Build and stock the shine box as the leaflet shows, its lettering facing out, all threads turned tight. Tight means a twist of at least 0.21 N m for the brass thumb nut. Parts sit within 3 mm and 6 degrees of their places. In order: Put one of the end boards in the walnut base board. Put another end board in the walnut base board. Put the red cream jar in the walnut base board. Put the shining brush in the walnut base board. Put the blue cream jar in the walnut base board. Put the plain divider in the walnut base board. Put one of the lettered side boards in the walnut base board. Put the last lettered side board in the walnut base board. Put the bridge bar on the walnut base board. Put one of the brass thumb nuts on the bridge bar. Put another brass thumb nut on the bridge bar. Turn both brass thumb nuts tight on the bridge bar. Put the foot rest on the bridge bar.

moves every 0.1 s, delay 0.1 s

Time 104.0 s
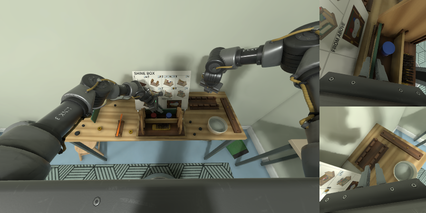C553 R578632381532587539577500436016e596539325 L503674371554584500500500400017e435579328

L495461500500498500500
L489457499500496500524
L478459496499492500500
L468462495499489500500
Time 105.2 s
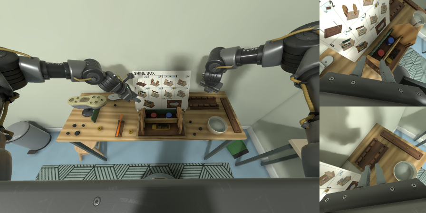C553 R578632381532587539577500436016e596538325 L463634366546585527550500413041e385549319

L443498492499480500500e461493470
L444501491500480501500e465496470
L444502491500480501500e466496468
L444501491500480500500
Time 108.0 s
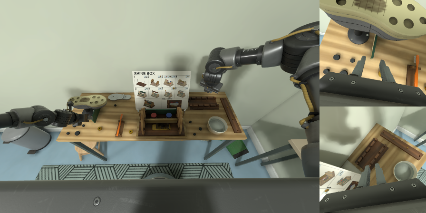C553 R578632381532587539577500436016e597539325 L376669353499586551600500501041e349566280

L500528515
L500528516
L500524514
L500516509
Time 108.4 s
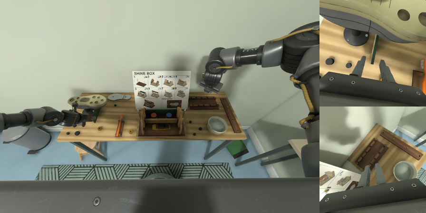C553 R578632381532587539577500436016e597539325 L376678358499586551600500502041e354572286

L500509504
L500504501
hold
hold
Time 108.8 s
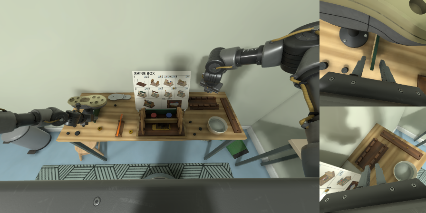C553 R578632381532587539577500436016e597539325 L376682361499586551600500502041e357575289

hold
hold
L500501500500500500460
hold
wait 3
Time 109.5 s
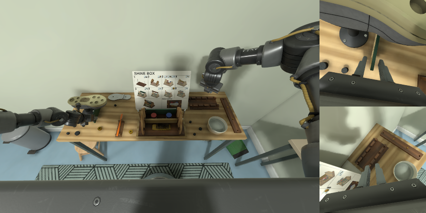C553 R578632381532587539577500436016e597539325 L376682361499586551600500502034e357575289

hold
hold
hold
L500501499
L500501496
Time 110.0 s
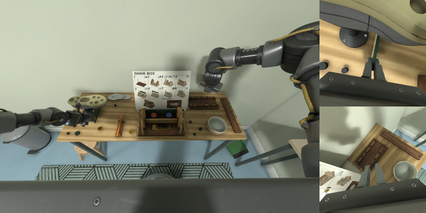C553 R578632381532587539577500436016e597539325 L376682361499586551600500502008e357575289

L500500489
L500500480
L501500471
L501500463e485492478
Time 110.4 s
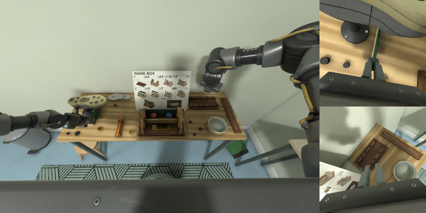C553 R578632381532587538577500436016e597539325 L376682355499586551600500502008e355575286

L501501458e483494471
L501501456e483497467
L501501453
L502501453
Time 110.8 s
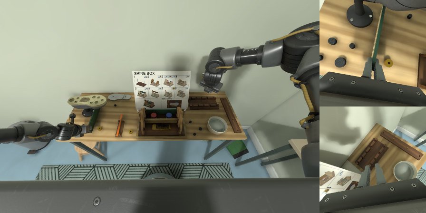C553 R578632381532587539577500436016e597539325 L376682340499586551600500502008e349573276

L502501454
L501501456
L501501460
L501502467
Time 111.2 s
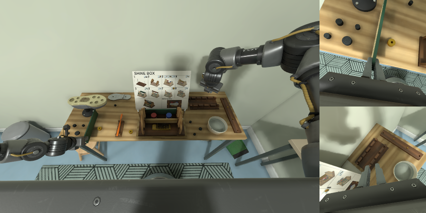C553 R578632381532587539577500436016e597539325 L377682320499586551600500502008e344572264

L501502475
L500502484
L501502492
hold
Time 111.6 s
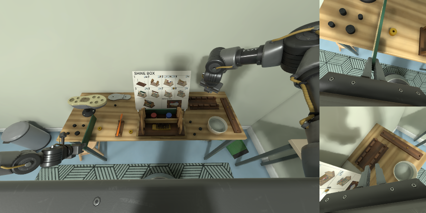C553 R578632381532587539577500436016e597539325 L377682311499586551600500502008e342572258

L500501499
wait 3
L500501500500500500533
hold
hold
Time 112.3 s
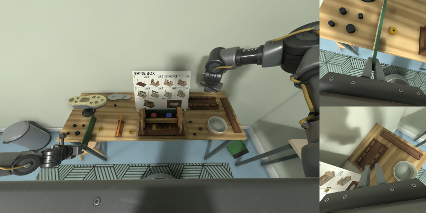C553 R578632381532587539577500436016e597539325 L377682311499586551600500502008e342572258

hold
hold
hold
L501501502499500500500
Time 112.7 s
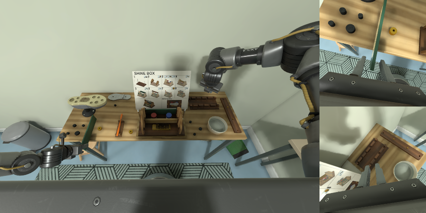C553 R578632381532587539577500436016e597539325 L377682311499586551600500502041e342572258

L501501505497500500500
L500501512493500500500
L500500519488500500500
L499499525484500500500
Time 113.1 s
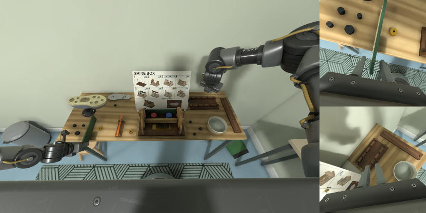C553 R578632381532587539577500436016e597539325 L377682314499589546600500502041e342571260

L499498527482500500500
L499497528480500500500
L499497528480500500500
L498497527481500500500
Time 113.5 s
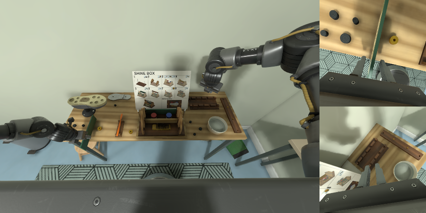C553 R578632381532587539577500436016e597539325 L377681325500597523600500502041e347570274

L499498523483499500500
L500498519487499500500
L500500512492500500500
L500501505496500500500
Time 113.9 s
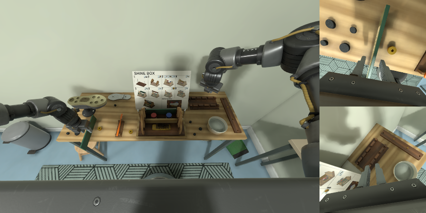C553 R578632381532587539577500436016e597539325 L377680332500600504600500502041e356570290

hold
L500501500
hold
hold
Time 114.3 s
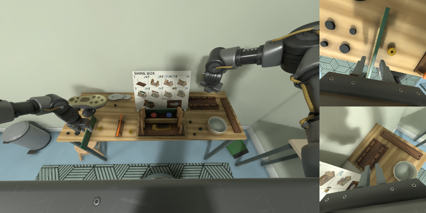C553 R578632381532587539577500436016e597539325 L377680334500600500600500502041e358570293

hold
L500501500500500500460
hold
hold
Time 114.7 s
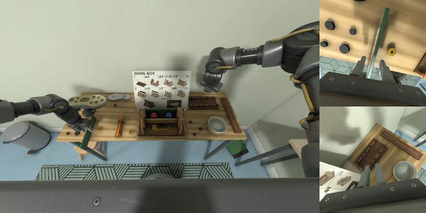C553 R578632381532587539577500436016e597539325 L376680334500600500600500502034e358570293

hold
hold
hold
L500499500
L500495500
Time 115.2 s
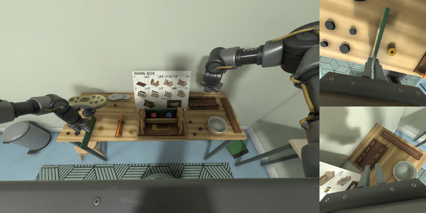C553 R578632381532587539577500436016e597539325 L376680334500600500600500502007e358570293

L500486500
L501477499
L506471497499497500500
L514470493499493500500
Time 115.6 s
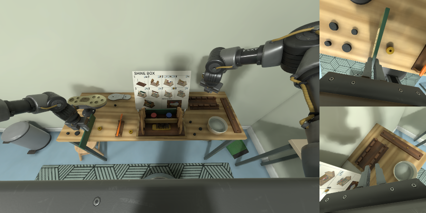C553 R579632381532587539577500436016e597539325 L377675334500600500600500502007e356567291

L524474488499487500500
L535481483499481500500
L544486480499477499500
L549490477498474499500
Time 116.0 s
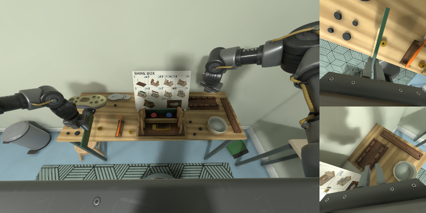C553 R578632381532587539577500436016e597539325 L385664330500600499598500519007e354563290

L550492477498473499500
L551493477498473499500
L552492480498473499500e518501523
L553492485498472499500e524500529
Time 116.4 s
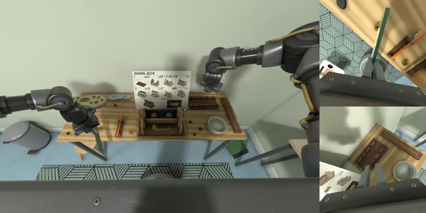C553 R578632381532587539577500436016e597539325 L405660320502600498585500553007e358564294

L554491491499472499500e531500533
L555491495499472499500e536496536
L557490498499472499500e542490539
L557491499499471499500e544492537
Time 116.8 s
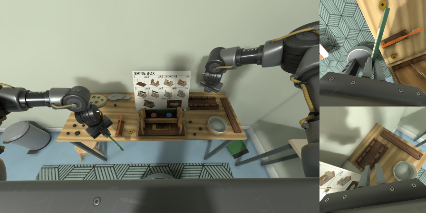C553 R578632381532587539577500436016e597539325 L426656316504600498559500580007e369565307

L557491500499472498500e547492533
L557491500499472498500e551486532
L556491502500475498500e554484529
L555491506500478499500e555486525
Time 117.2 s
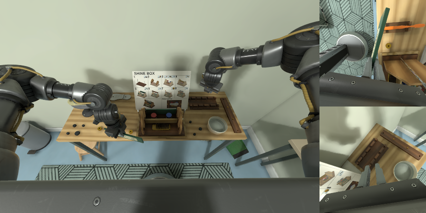C553 R578632381532587539577500436016e597539325 L449652316506600498525500597007e389562321

L553491511500484499500
L552491516500490499500
L552491519500495499500
L551491522
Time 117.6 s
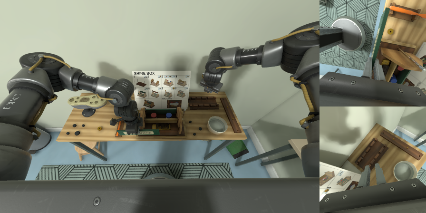C553 R578632381532587539577500436016e596539325 L471648319508600500501500600007e410559329

L550493522
L548495522
L541499519
L532503515
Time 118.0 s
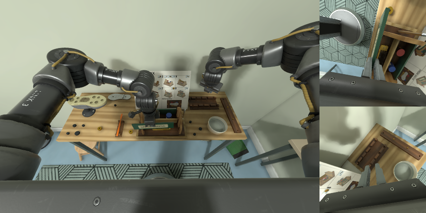C553 R578632381532587539577500436016e596539325 L491645328508600500500501600007e429557332

L520507510
L510509505e513499500
L503508502
hold
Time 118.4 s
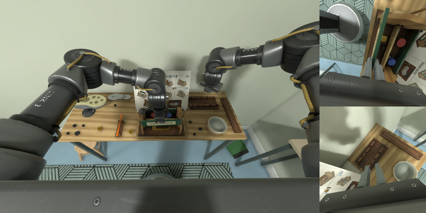C553 R578632381532587539577500436016e596539325 L500646332508600500500500600007e438558332

hold
hold
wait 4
L501503500499500501500
L501506500
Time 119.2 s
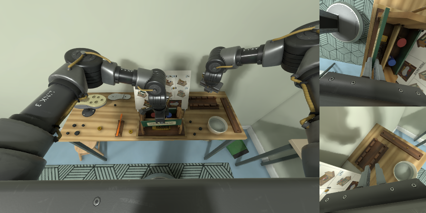C553 R578632381532587539577500436016e597538325 L501647332508600500500500600007e439558332

L501509500
L500510500
L499510500
L498509500
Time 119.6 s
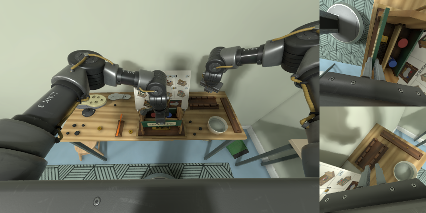C553 R578632381532587539577500436016e596538325 L501650333507600499500501600007e440559331

L498508500
L499508500
L500509500
L500510499500500501500
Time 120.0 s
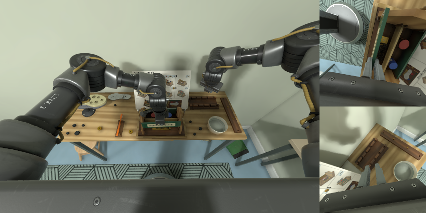C553 R578632381532587539577500436016e597538325 L500653333507600499500501600007e439562331

L501511499500500503500
L502512500500500506500
L503514500500500506500
L503516500500500505500
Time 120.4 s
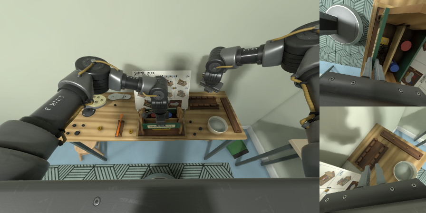C553 R578632381532587539577500436016e597538325 L501657333505600499500501600007e443564331

L501517500
L500518500
L499519499
L499519499
